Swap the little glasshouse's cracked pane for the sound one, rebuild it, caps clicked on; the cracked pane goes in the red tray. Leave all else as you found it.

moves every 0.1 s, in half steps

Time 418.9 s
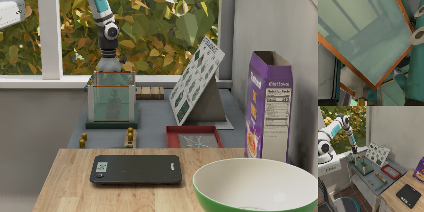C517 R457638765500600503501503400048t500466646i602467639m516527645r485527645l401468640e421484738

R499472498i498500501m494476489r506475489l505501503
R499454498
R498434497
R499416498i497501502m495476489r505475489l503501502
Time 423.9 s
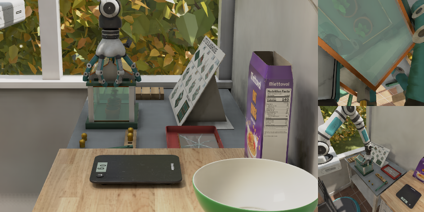C517 R466608692499600500502500400054t500462647i593469642m519528646r481528646l408469643e417456692

Ri500501500m501500500r499500500l500500501
Rt500500499i499501500m501500500r499500500
Rt500498500m503502500r497502500l500501500
R497496499t500495500i506498497m505505500r495505500l494499496
R497482499t500495500i509497495m506506500r494506500l490498494
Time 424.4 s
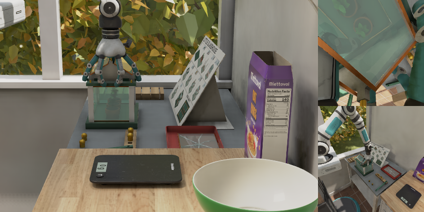C517 R466608692499600499501499400061t500459647i596468641m522530646r478530646l405469642e417456692

R496468498t500495500i516495490m503504500r497504500l485496490
R498460497i511497493l488496491
R498456497i509498493l490497492
R499446498t500501500i505499496l493498494
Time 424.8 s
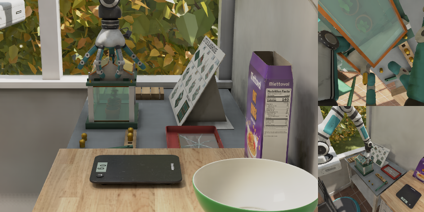C517 R466599692499600499502499400069t500456647i610464632m524533646r476533646l391465632e412451692

R497438499t500502500i503499497l496499497
R497442499l497499498
R499452498t500502500
R499472498i503499497
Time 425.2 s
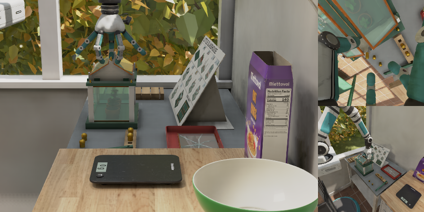C517 R466587692500600499502499400067t500458646i611464631m524533646r476533646l387463629e404444692

hold
hold
hold
hold
hold
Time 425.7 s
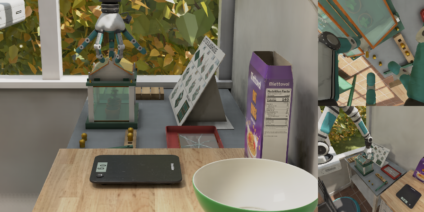C517 R466587692499600499502499400067t500459646i612464630m524533646r476533646l387463629e403444692

R496500498
hold
hold
hold
R494478494500496500500t500503500i501500499m498498500r502498500
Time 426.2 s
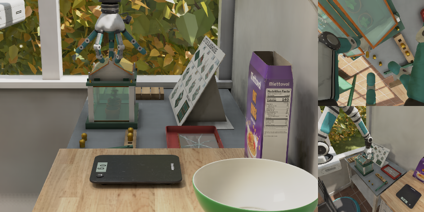C517 R466587692499600499502499400067t500459646i612464630m524533646r476533646l387463629e403444692

R489460493498490501500t500507500m496495500r504495500
R478466487498480504500t500510500m494493500r505492500
R470484481497472507500t500511500m494491500r506491500
R466494479497466507500t500511500m494491500r506491500
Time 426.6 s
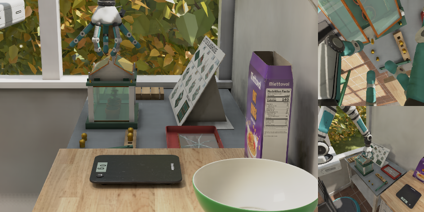C517 R461581689497600497516498401050t500468647i610464631m520527646r480527646l387463629e398441691

R463498478497464507500t500505500m494491500r506492500
R463500478494464506500t500505500m497497500r503497500
R466502479494464506500t500503500m497496500r503496500
R467504480495464508500t500506497m498497498r502497498l501500501
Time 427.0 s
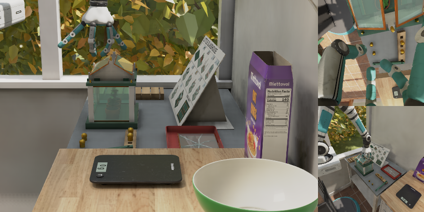C517 R454582685494600492543496410034t500475647i610464631m515520646r485521646l387463629e395439691

R468506478495464508500t500501500m500499500r500499500l500500499
R468508478497464507500t500502499m499499499r501499499
R470510478496464505500t500506498i500500499m496495498r504495498l502501501
R471514480494464506500t500499501i502499498m500501501r500501501l498499498
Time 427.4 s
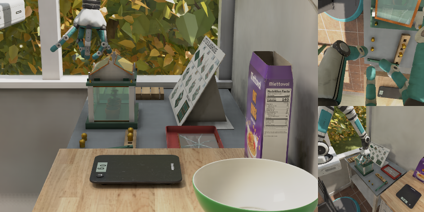C517 R447584680492599487567496426028t500479645i610464632m513518645r487518645l391464632e394438690

R476518480495464508500t500501500m500499500r501500500l497499497
R478524479495464508500t500496502i503499498m502502502r498502502
R479526478496464505500i504499497m501501501r499501501l496499496
R482532478496464505500
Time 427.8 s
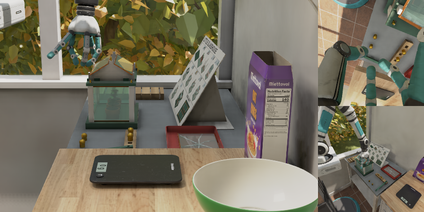C517 R443589675491598481585498448029t500478646i611464631m513518646r487518646l391464632e397440689

R485538479494464506500l497499498
R492544479494464506500
R496550479496464505500l496499496
R501560478497464507500l498499498
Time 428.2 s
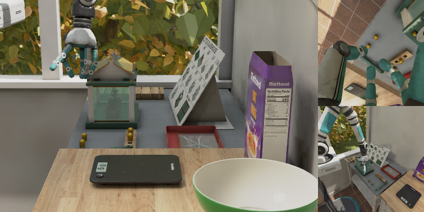C517 R441599671492597475597501474030t500477646i612464630m513518646r486519647l389464630e405445688

R505566478496466505500
R506570480496464505500
R506570480494464506500
R508570479494464506500
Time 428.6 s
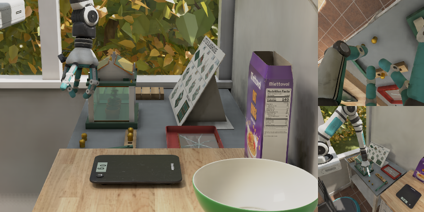C517 R443615666495595470600506501030t500477646i612464630m513518646r486519647l387463629e418457687

R508570479496464505500
R508572479496464505500
R508570479496466505500
R505560481497476502500
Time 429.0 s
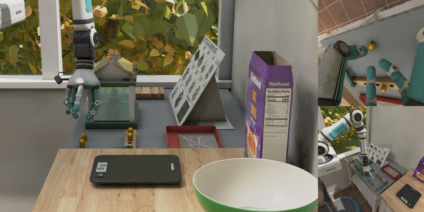C517 R445630662498594467596511525030t500477646i612464630m513518646r486519647l387463629e429472684

R501548483498486501500
R500526488
hold
R499498498
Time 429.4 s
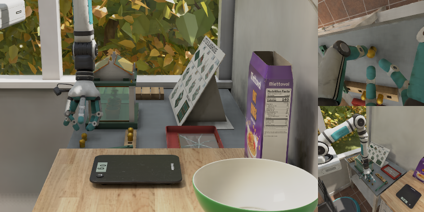C517 R446638659500594466593512534030t500477646i612464630m513518646r486519647l387463629e432478682

hold
hold
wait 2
R500498500
hold
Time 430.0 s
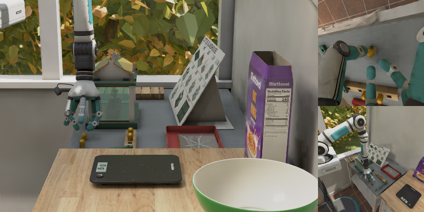C517 R446638659500594466593512534030t500477646i612464630m513518646r486519647l387463629e432478682

hold
hold
R498510492t500503500m498497500r502497500
R496522486t500504500m497496500r503496500
R496524486t500505500
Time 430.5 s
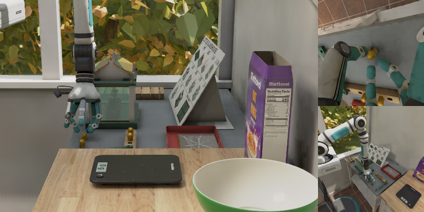C517 R446640658500594466593512534027t500478646i612464630m513517647r487518647l387463629e433481681

R498518489t500505500m497496500r503496500
R499510494t500505500m497496500r503496500
R499504498t500505500m497496500r503496500
Rt500499500m499500500r503495500
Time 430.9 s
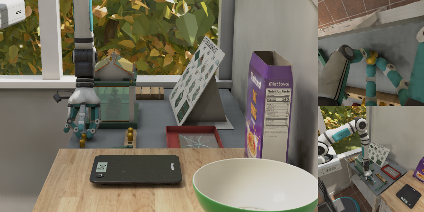C517 R446644657500594466593512534017t500484647i612464630m510513647r490513647l387463629e434484679

Rt500511493i499500500m494492494r506492494l502501502
Rt500522485i497501503m488484487r512484487l505502504
Rt500527481i494502505m486481484r514481483l506502505
Rt500521487i493502505m490485489r511485488l506502505
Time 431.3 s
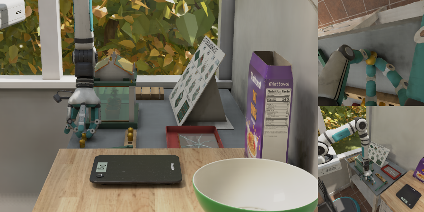C517 R446644657500594466593512534013t500485646i608465633m508512646r491512646l392465633e434484680

Ri493502505l506502505
R497496499i494502505r511484488l506502505
R498478504t500521487i494502504l506502504
R496456509t500521486i494502504m489484489r511483487l506502504
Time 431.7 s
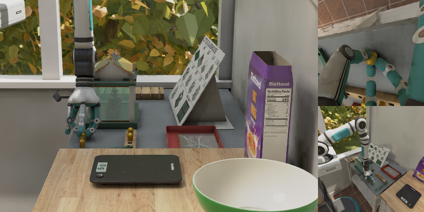C517 R446642657500594466593512534013t500485646i601467639m508512646r491512646l398467638e434482680

R492430517t500522485i496501502m489484488l506502504
R486410523i496501502r512482486l507502504
R482400528t500524484i496501502m488482487r513481485l507502504
R479398527500500500500t500526481i495502503m487480484r514479482
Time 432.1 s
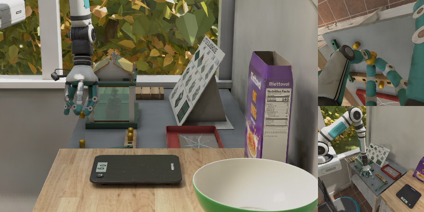C517 R444624662501594466593512534013t500486646i595469642m508512646r491512646l406469643e424464685

R479398527t500527479i496502502m486479483r515478481l504502502
R479400531i496501502l503501501
R480408545l503501501
R483418560t500527480i498501501
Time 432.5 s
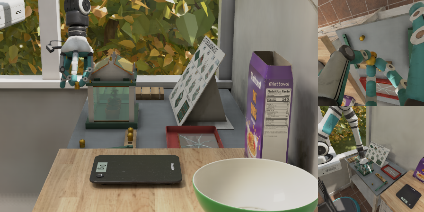C517 R440604669501594466593511534013t500486645i591471645m508512646r492512646l410471645e406446691

R487434578
R490450591
R495470599
R498488604
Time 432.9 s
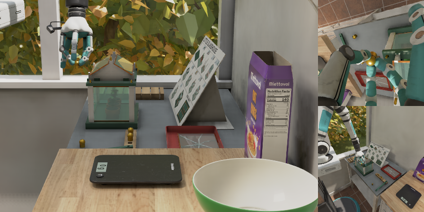C517 R438591687501594465593511534013t500486645i590471645m508512646r492512646l411471645e395439701

R501496605
R501500605
R502500607
R505502607
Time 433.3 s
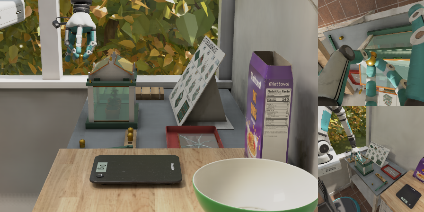C517 R438590714501594465593512534013t500486645i589471645m508512646r492512646l411471645e394441713

R512508605t500526481r515477481
R522514601
R533518592
R536520579
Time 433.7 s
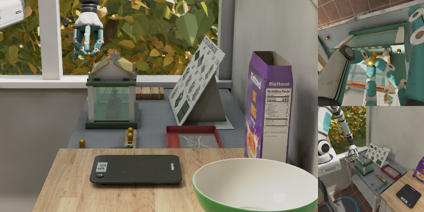C517 R443593736500594465593512534013t500486645i589471645m508512646r492512646l411471645e398448725

R527524552
R515524524
R504514507
Rr514476480
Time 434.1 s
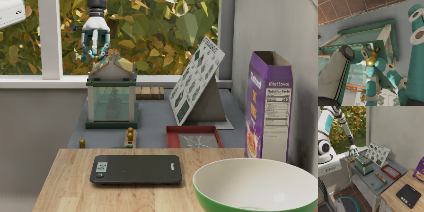C517 R447597744500594465593512534013t500486645i589471645m508512646r492512646l411471645e402454730

hold
hold
R498506501
R499514503
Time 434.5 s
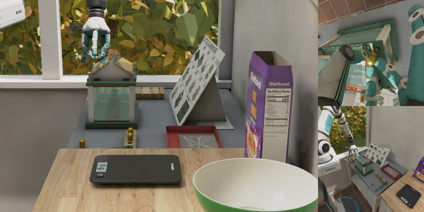C517 R447598744500594466593512534013t500486645i589471645m508512646r491512646l411471645e402454730

R499516503
R498512501
R496506498
R496504498
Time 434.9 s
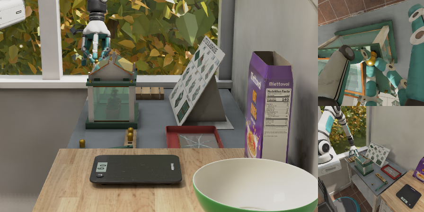C517 R447601745500594466593512534013t500486645i589471645m508512646r491512646l411471645e404456732

R498504497
R499504498
hold
hold
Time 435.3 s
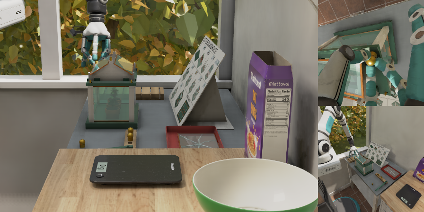C517 R447602745500594466593512534013t500486645i589471645m508512646r491512646l411471645e404457732

hold
R496504498
R496508498
R499508498
R499508498
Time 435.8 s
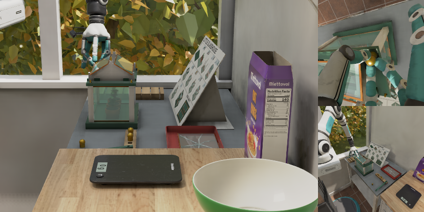C517 R447604745500594466593512534012t500486645i589471645m508511646r491512646l411471645e405458733

hold
hold
R498500497
R498496497
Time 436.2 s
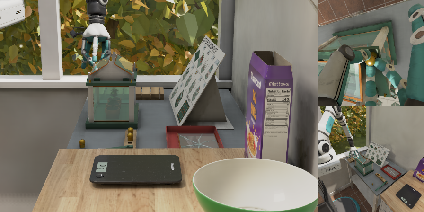C517 R447604745501594466593512534012t500486645i589471645m508511645r491511646l411471645e405458733

R498494497
R496492498
hold
Rm487480485r516477480
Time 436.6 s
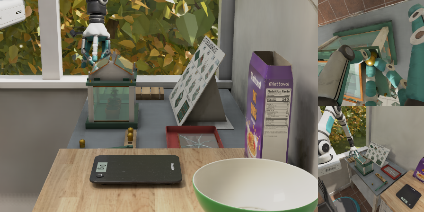C517 R447603745501594466593512534012t500486645i589471645m508511645r491511646l411471645e405458732

hold
R499496498
Rt500521487m490484489r512481486
R497500499t500507496m496494497r504493496
R497504499t500499500m500501500r499500500
Rr500501500
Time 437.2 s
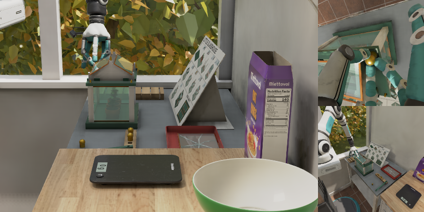C517 R447604745501594466593512534014t500484646i589471645m508511646r491512646l411471645e405458733

Rt500500499m501501499r500501499
Rt500500499m501501500r500501499
R498500497t500498499m502503500r499502499
Rt500495500i508497496m504506501r497505500l492498496
Rt500494500i513495492r497505500l487496492
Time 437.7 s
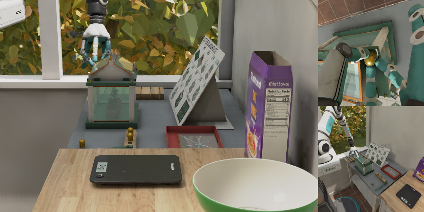C517 R447604745500594466593512534021t500481646i590471645m510515646r489515646l410471644e405458733

R497488499t500496501i515495491m503504501r498504501l487496492
R497474502i513496491l487496491
R498456508i511496491l491497494
R501440506500504500500i508497493l493498495
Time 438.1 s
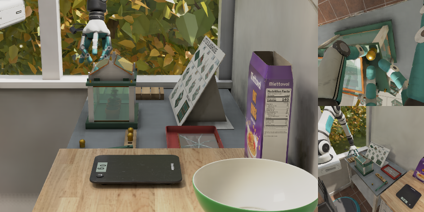C517 R447600746501594466593512534030t500477646i606466636m513518646r487518647l396466636e402455731

R512434481500512500500l494498495
R523436453501518502500i503499497l495498496
R528442431501524502500
R532450417501528502500i501500499
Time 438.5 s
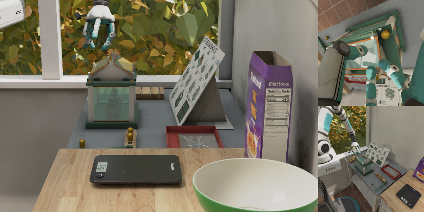C517 R452585738496594467597512522030t500477647i612464630m513518646r487519647l387463629e400448722

R534464409501528502500
R535476404501528502500
R534488402501526502500
R531496401499526503500
